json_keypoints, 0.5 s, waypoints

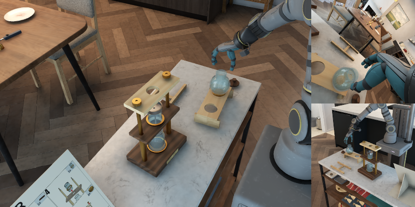R 395 -286 183, 0 0 -100, 99 -12 0, 59, tips 13 4 105, 18 75 106, 3 75 106. Base. Camera 117 589 843, 41 -60 -69, -85 -52 -5
{"arm": {"points": [395.0, -286.0, 303.2, 355.8, -281.3, 183.2, 433.8, -290.5, 183.1], "thumb": [12.8, 3.7, 104.5], "index": [18.3, 74.8, 105.6], "middle": [3.5, 74.9, 105.7]}, "base": [0.0, 0.0, 0.000]}

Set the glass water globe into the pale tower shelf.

{"arm": {"points": [397.9, -280.7, 261.6, 358.7, -276.2, 141.6, 436.9, -284.8, 141.6], "thumb": [12.1, 3.7, 104.5], "index": [18.2, 75.0, 105.6], "middle": [3.5, 75.1, 105.7]}, "base": [0.1, -0.2, 0.000]}
